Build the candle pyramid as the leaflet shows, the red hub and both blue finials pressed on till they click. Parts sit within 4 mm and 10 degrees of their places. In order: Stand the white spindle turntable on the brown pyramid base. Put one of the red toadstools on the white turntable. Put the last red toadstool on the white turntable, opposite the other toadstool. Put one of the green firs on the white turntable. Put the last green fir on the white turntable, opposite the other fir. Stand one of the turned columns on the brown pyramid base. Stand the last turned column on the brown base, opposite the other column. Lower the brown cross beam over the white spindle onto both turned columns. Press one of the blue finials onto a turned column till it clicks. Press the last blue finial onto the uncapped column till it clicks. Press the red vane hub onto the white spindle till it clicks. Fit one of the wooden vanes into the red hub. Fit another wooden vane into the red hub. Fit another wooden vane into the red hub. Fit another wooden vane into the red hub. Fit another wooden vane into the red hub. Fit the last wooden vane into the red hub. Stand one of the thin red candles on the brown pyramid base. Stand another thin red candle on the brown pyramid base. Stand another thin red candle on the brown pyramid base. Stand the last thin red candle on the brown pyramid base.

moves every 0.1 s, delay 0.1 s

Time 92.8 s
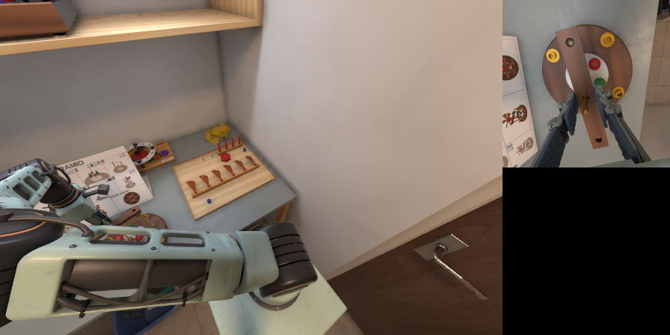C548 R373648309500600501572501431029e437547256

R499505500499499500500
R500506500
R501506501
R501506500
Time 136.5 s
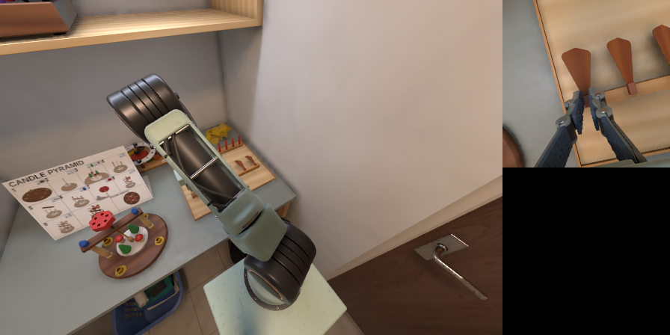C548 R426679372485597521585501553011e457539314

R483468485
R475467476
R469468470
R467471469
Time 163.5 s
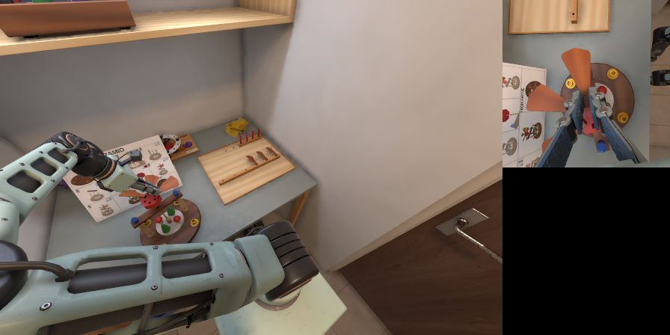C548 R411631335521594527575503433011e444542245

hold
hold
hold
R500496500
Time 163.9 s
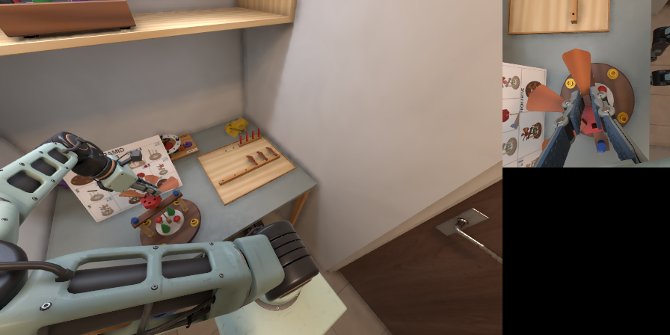C548 R411631335521594527575503433016e444542245

R500489500
R503483503500499500500
R509483508500497500500e506490502
R518489516499494500500e508487506
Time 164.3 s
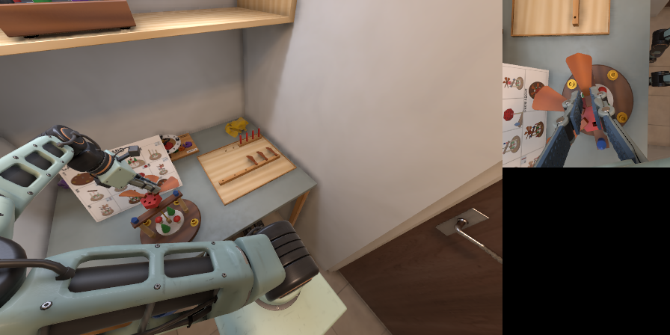C548 R413625336520594528576503435016e446539245

R528500526499490500500e509484512
R536510533499487500500e510482518
R538516535499486500500e509482523
R538518534499485500500e509483527
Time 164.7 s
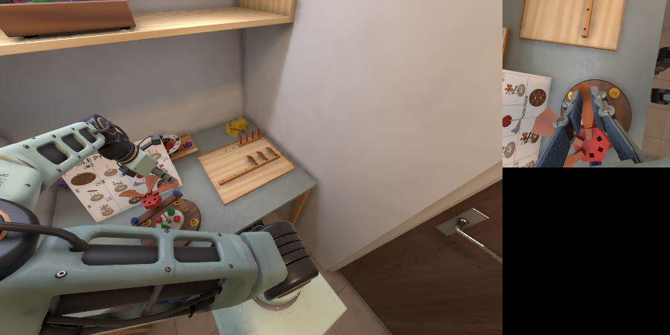C548 R426628349515595529586502449016e449532253

R537519534499485500500
R537519534500486500500
R536519533500486500500
R537519532499486500500
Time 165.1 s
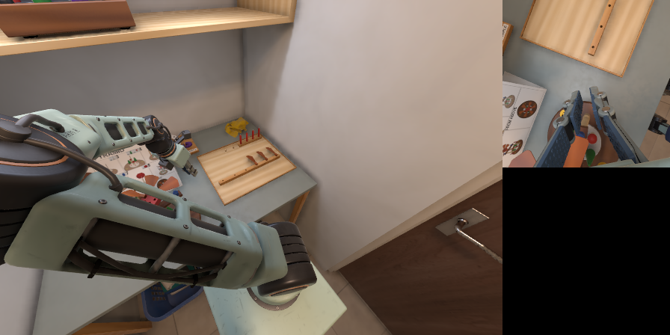C548 R442636364509595530595501469016e454525269

R538519534499486500500
R537519534499486500500
R536518533500485500500
R537518533500485500500e524498549
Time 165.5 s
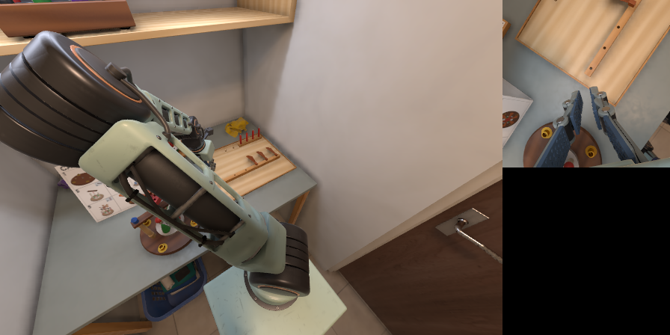C548 R456644377503596529599501487016e460522285

R537519533499486500500
R537520534499486500510
R537519534500486500500
R538518533500486499500
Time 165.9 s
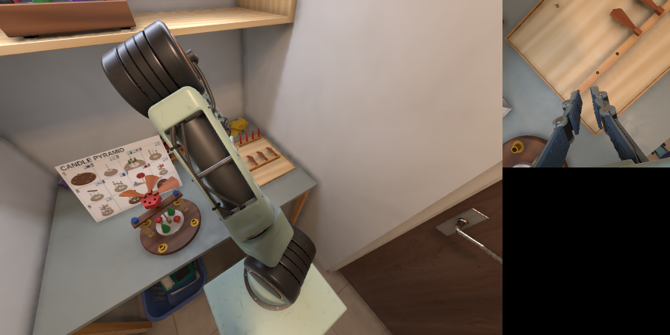C548 R472652391497596528600501508023e471522307

R538519533499485499500
R537519534499485500500
R538519533500486500500
R538519533500486499500e531522534
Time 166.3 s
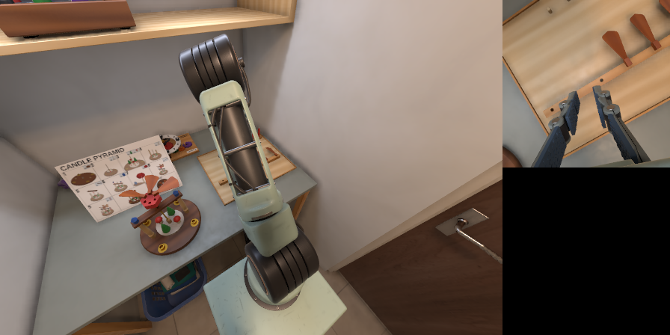C548 R488661406492596526595500530026e485528326

R537520533500486499500e529526533
R533520531500487500500e528527529
R531519527500488500500
R522517519500492500500
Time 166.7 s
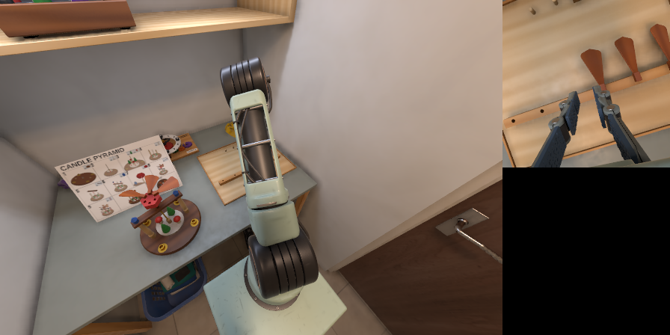C548 R504670421487597522586500550026e500542343

R512515511501496500500
R503511504
hold
hold
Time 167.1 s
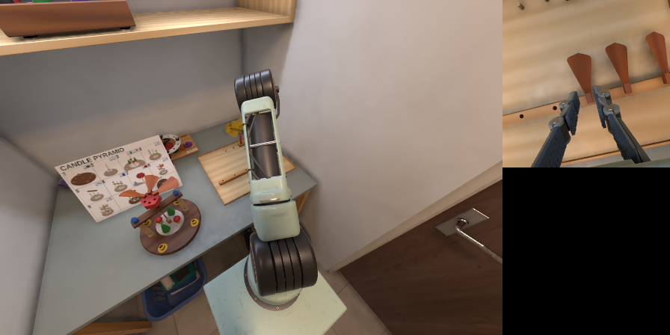C548 R508675424486597522584500554026e504546346

hold
R500505499499500500500
R500511499
R500517500499501500500
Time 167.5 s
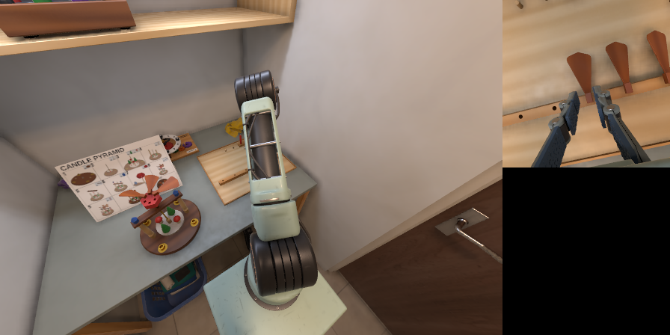C548 R508676424486597521584500554026e504547347

R500517501500501500496
R500514500
R501508500
R500504499
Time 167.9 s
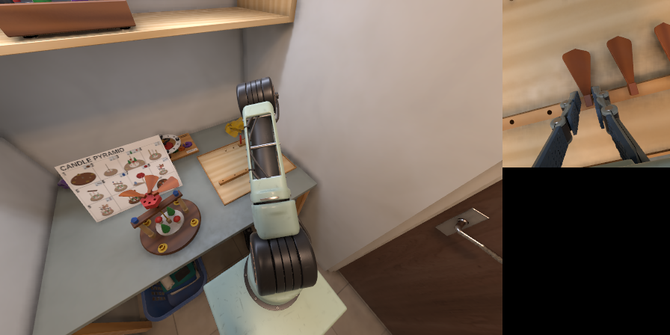C548 R508683424486597521585500553022e504552349

R500501500
hold
R500500500500500500486
R500500500
hold
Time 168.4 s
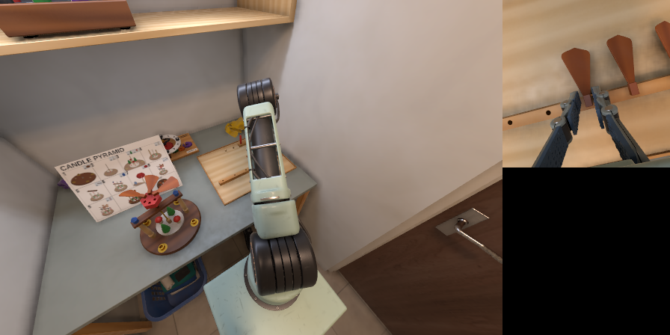C548 R508683424486597521585500553022e505552349

hold
hold
hold
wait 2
R499493500
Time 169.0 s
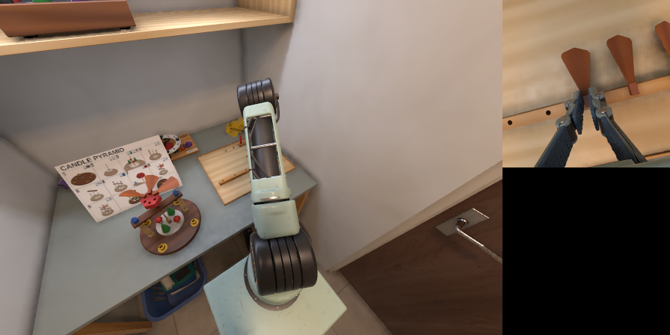C548 R508683424486597521585500553011e505552349

R499485500
R496477498500498500500
R491473493500495500500
R481469484500489500500
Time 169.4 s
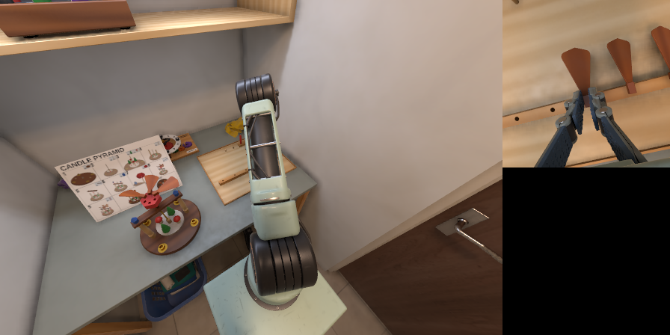C548 R507676423486597521584500555011e503545346

R472467475500484500500
R467467471500482501500
R465468469500481501500e493470474
R466469469500481501500
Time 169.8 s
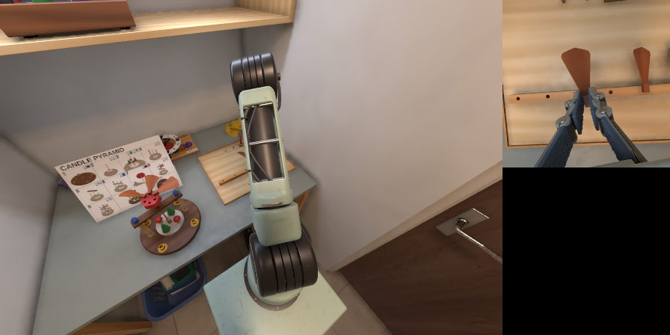C548 R495662412481596518569500573011e502531335

R465469469500481501500
R464468469500481501500
R465469469500481501500
R465470469499481501500
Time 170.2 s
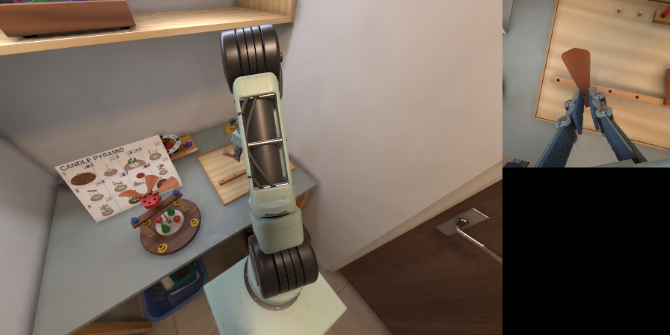C548 R480648399475596513546500589011e500521323

R464470468500481501500
R463471467500481501500
R464473467499482501500
R463475467499482501500
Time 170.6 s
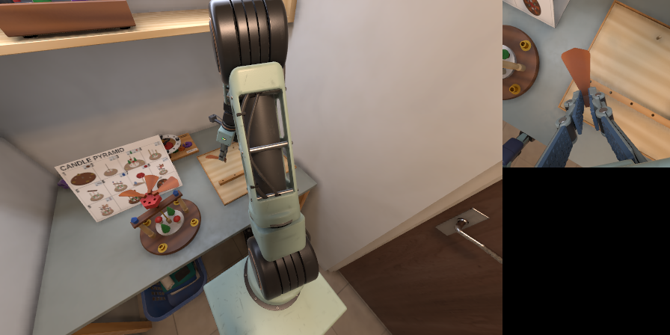C548 R464635385472596506519500598011e500513312

R462477466499481501500
R462479465499481501500
R461481463499481501500
R461484463499481501500
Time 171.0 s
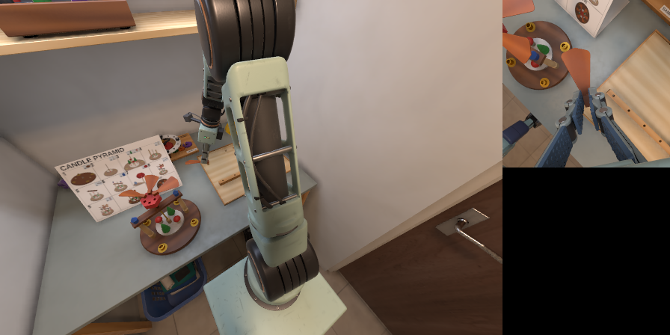C548 R450626371470595498494500600011e499510306

R459487462499481502500
R460491463499482502500e489498491
R460494462499481501500
R459497462500481501500
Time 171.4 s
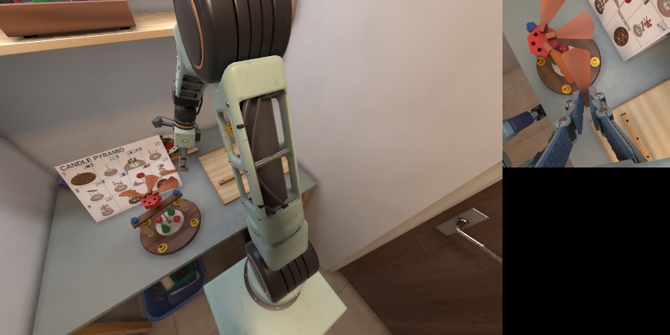C548 R433621355471595489466501594011e495509300

R459500461499481501500
R459501460499481501500
R460502461499482501500
R464503465499484501500
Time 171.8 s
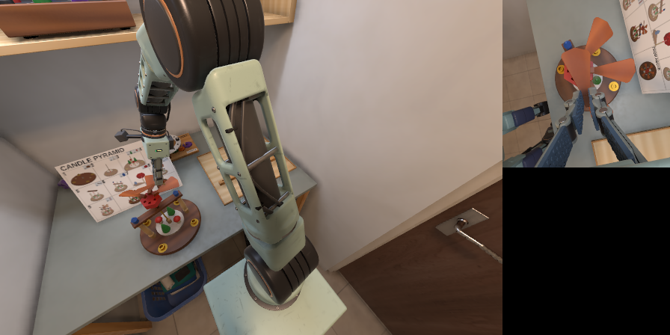C548 R413620336475595479438501579011e487511300

R471505471499487501500
R481508481499492501500
R492510492
R498507498
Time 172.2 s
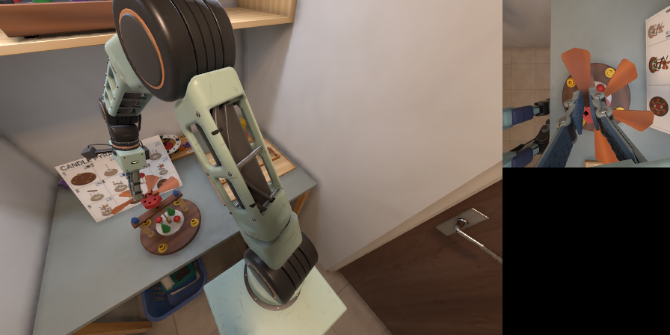C548 R403622326479594475427502568011e482514301

R500503500500500501500
hold
hold
hold
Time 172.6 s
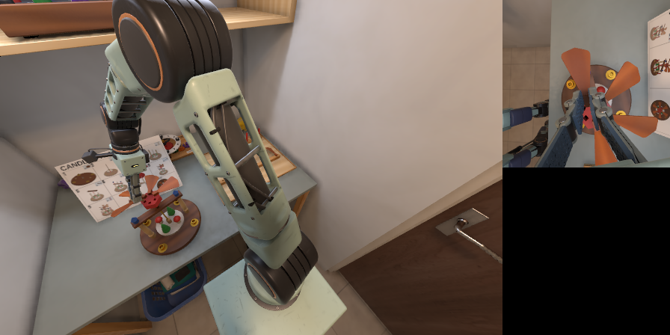C548 R402624325478594474426501568011e481514302

hold
R500501501
R499503501500500499500
R499505501499499498500
R499506500499499498500
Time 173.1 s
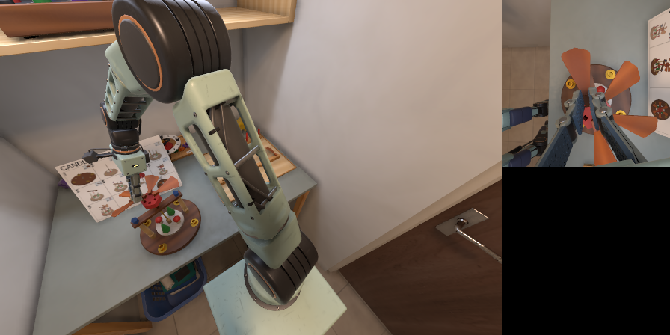C548 R402625325479594474426502568011e481514302

R500507501
R500506501
R500506501
R500505500
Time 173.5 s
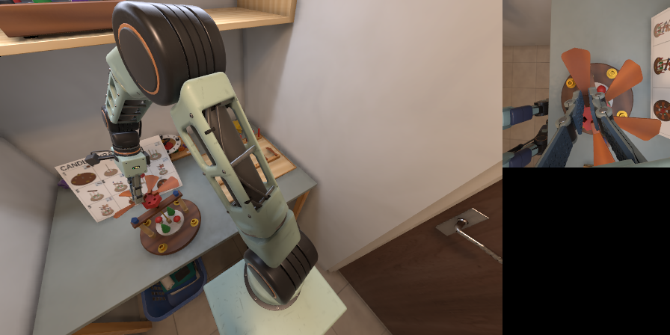C548 R402628326480594473426503567011e479516304

R500505500
R500506500
R500505500
hold
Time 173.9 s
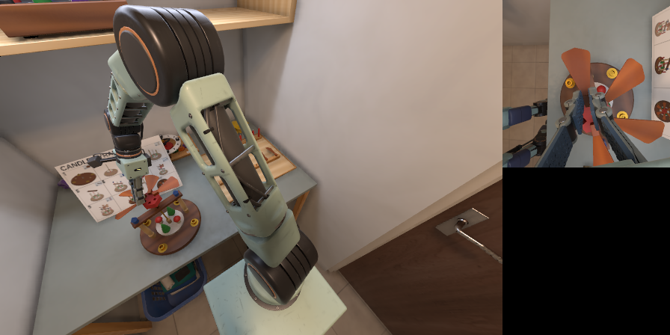C548 R402631326480594473426503567011e478517305

hold
hold
R500500500500500500505
hold
hold
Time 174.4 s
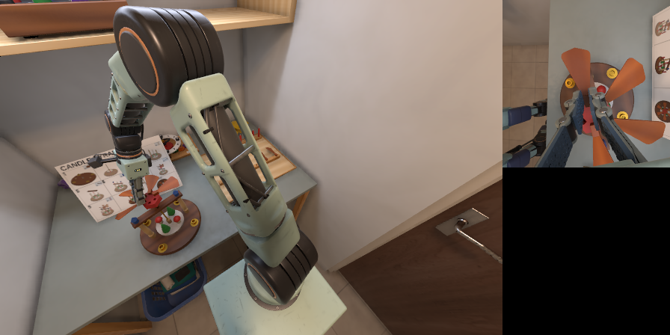C548 R402631326480594473426503567016e478517305

hold
R500497500
R500489500
R504485503
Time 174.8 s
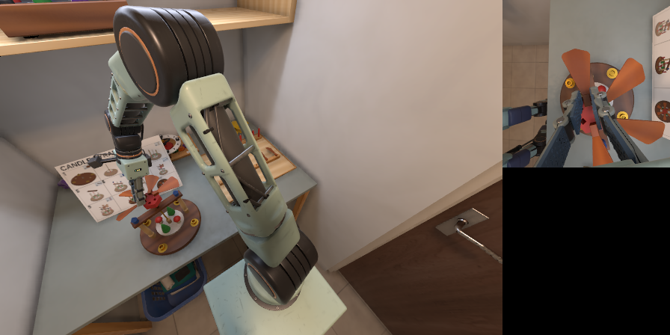C548 R402630325480594473426503567016e478517305

R510486509500502500500
R520492518500505500500
R531500527500511499500
R538505532501515499500
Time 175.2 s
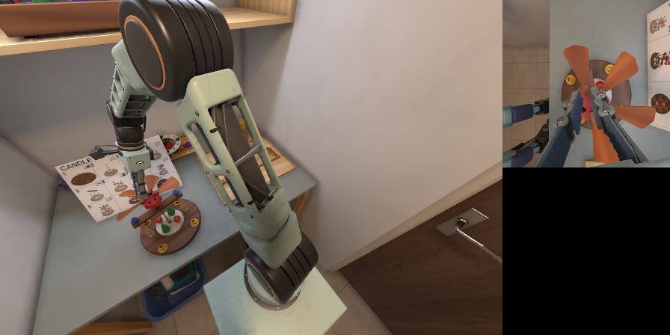C548 R408625331479594475430503571016e484514304

R540507535501517500500
R540508535501518500500
R541511536500518499500
R541512536501517499500
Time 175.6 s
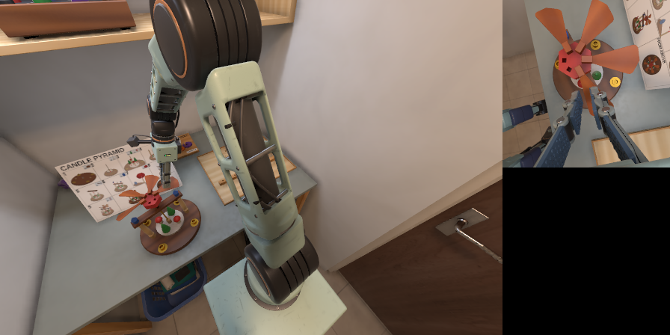C548 R423628344474595481448502585016e490512304

R540513535501517499500e508501505
R540514534501518499500
R539516535501518499500
R539517535501517499500
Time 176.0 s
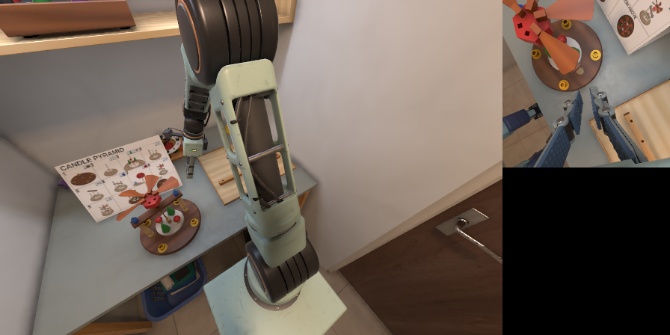C548 R441633360471595489472502596016e495512307

R538517534500517499500
R539517534501518499500
R539518535501518499500
R539519534501517499500
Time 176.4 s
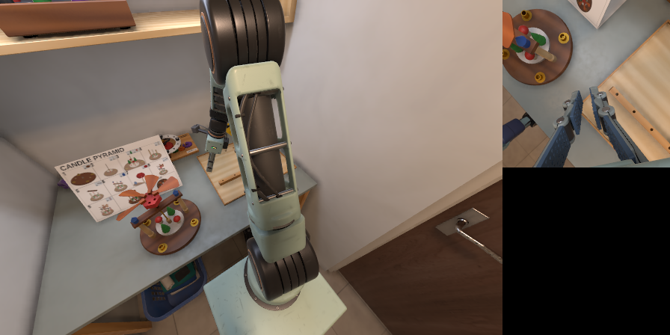C548 R459641376470595499501502600016e499516316

R539520535500518499500
R538519534500518499500
R538519534501518499500
R539520534501518498510e504516521
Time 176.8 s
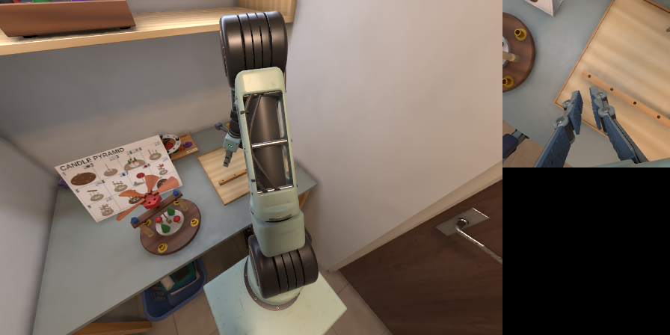C548 R474649390471596505525502597016e502520323

R538520533501517499500e503518521
R537519533501517499500e505520521
R539520534500518499500
R539520535500518499500
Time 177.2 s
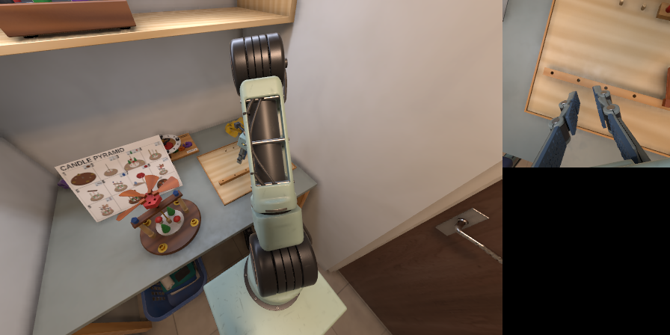C548 R491658404475596513549501587026e504528333

R539520534500518499500
R539520534501518499500
R539520534501518499500
R536519532500516499500
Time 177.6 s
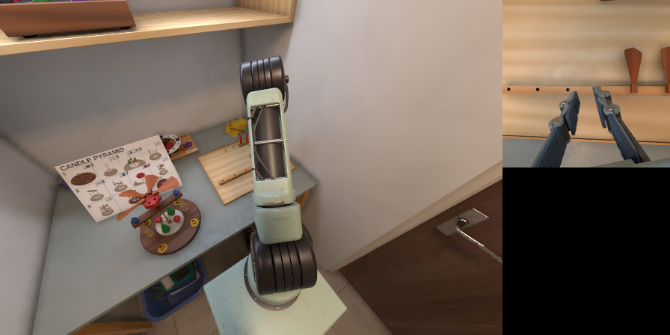C548 R510667421481596519573501569026e509543345

R532516529500514499500
R525513523501510499500
R517509515501505499500
R509505508
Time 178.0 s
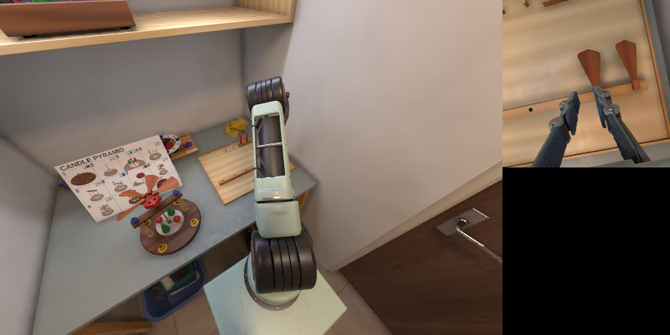C548 R522674432486597521584501554026e512554351

hold
R501500501
hold
hold
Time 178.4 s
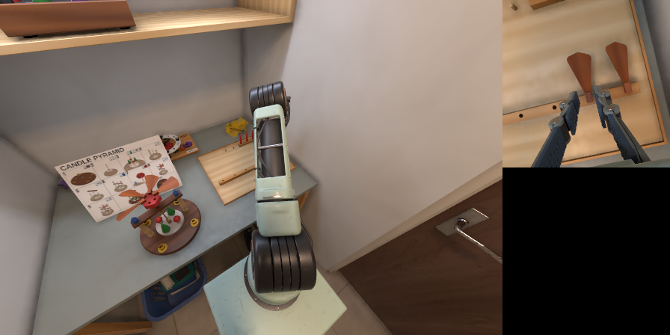C548 R524675434486597522584500554026e512555351

R500505500500501500500
R500511500
R500516500500501501500
R500518500500501501496e500512505
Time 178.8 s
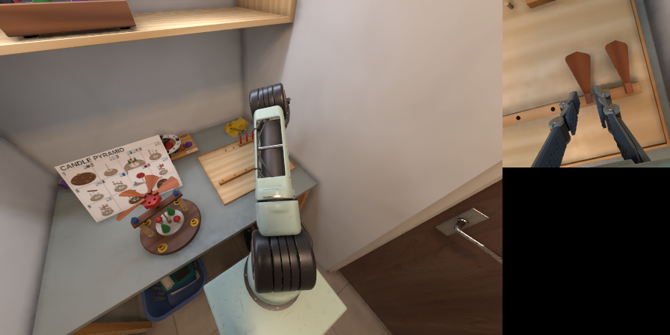C548 R524679434486597522585500553026e513557352

R500514501
R499509501
R500504500
hold
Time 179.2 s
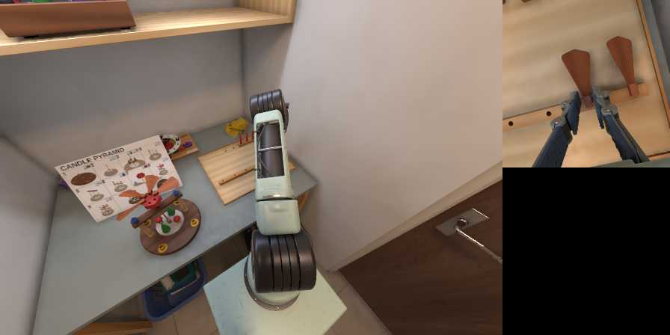C548 R524683434486597522585501552022e513561354

hold
R500500500500500500486
hold
hold
hold
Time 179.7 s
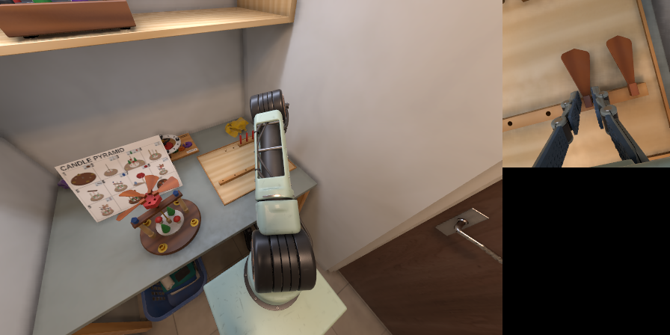C548 R524683434486597522585501552012e513561354

hold
hold
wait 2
R500493500
R499484500
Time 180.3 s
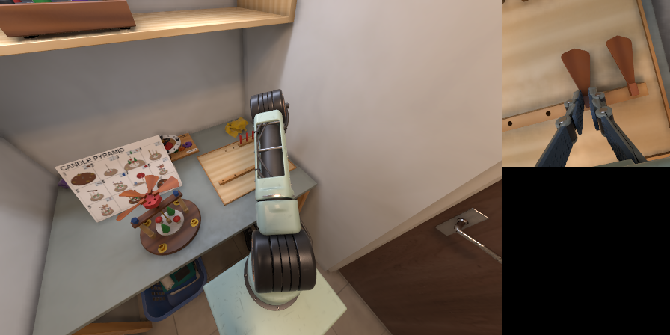C548 R524683434486597522585501553011e513560353

R499475501500502500500
R498468501500506500500
R497459499500512500500
R494452496500516500500
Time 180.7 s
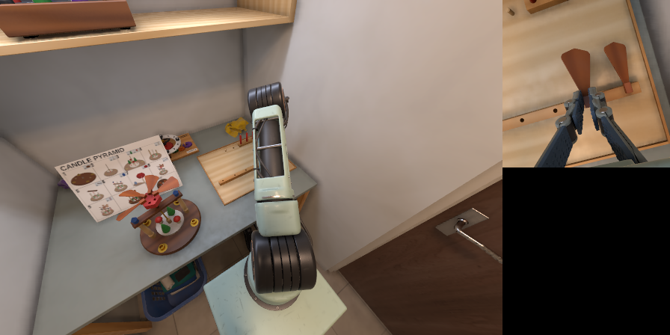C548 R523671434487596523588500547011e509551349

R491449492500519500500
R487452488500520500500
R483455484500519500500e468470472
R480458480500519500500
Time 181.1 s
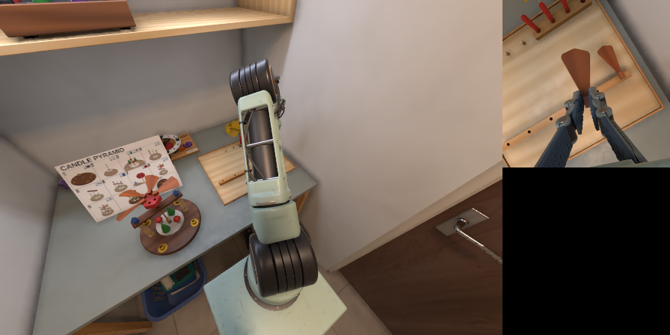C548 R519650430494596527598500520011e498536338

R476463475500519500500
R473468471500519500500
R470474468500519500500
R468478466500519499500
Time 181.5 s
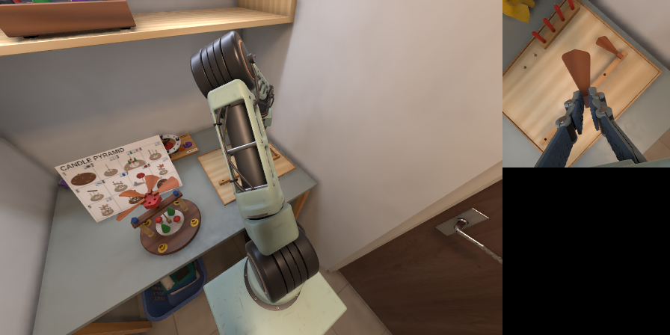C548 R510636421501596529600501495011e488527326

R466483464500520499500
R466487463500520500500e466494461
R466491462499519500500
R466494461499519499500
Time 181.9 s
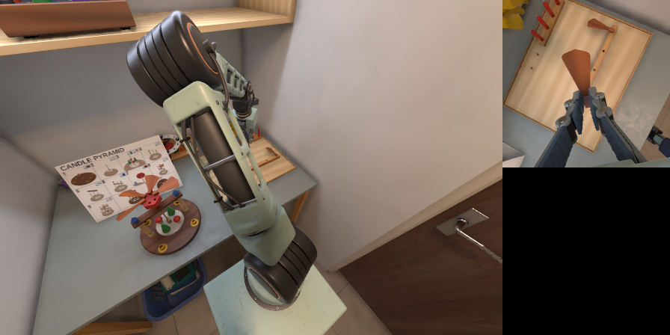C548 R496628405509595529594501466011e475521308

R466496461500519499500
R464497461500520499500
R465497461500520499500
R466497462500519499500e472514463
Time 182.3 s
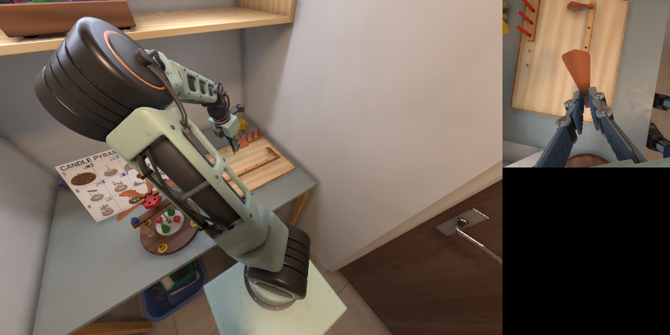C548 R479625386519595525578501438011e460522287

R465497460500519499500e473516463
R465498460500520499500
R465498461500520500500
R466497461499519500500
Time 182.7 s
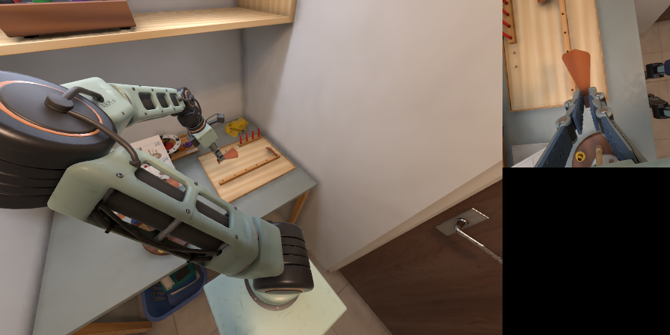C548 R465624369526595519557501418011e450529271

R465497461499519499500
R464498461499520499500
R464498463500520500500e487519479
R464498464500520500500
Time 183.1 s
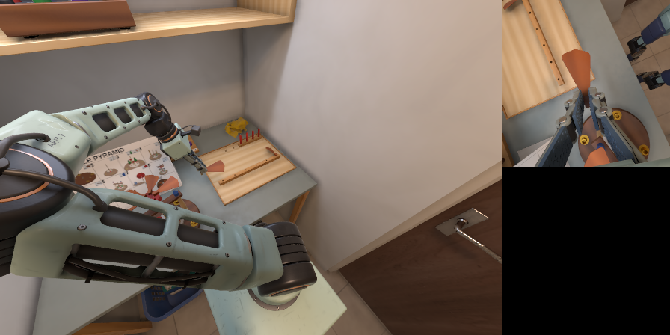C548 R450622352532594511531501405011e445536259

R462499464499519499500
R461500466499519499500
R459501468499520500500
R457503471499520500500
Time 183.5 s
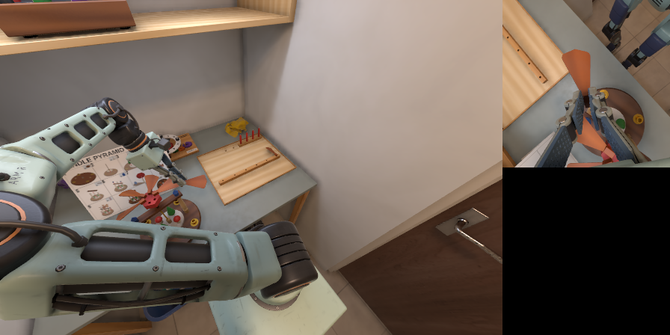C548 R433621337535594502503501400011e441543254

R458505479499517500500e487520507
R461506488499514500500e487520512
R472506496499509500500
R483505501
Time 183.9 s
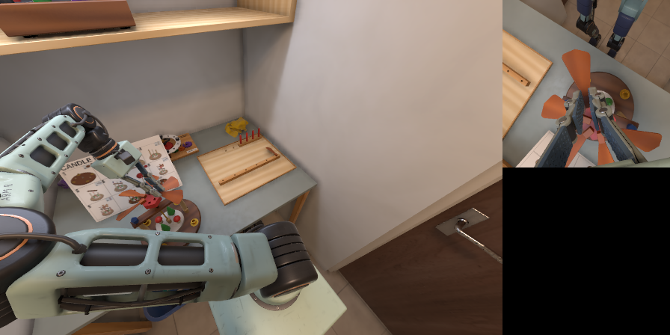C548 R418622328535593494481501402011e437549256

R492503502
hold
hold
R500500500500500501500
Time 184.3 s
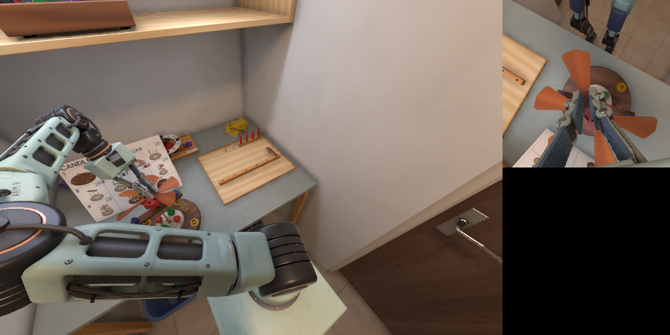C548 R413624329535593493478501403011e435552259

hold
R500501500
R499503500
R499505500499499498500
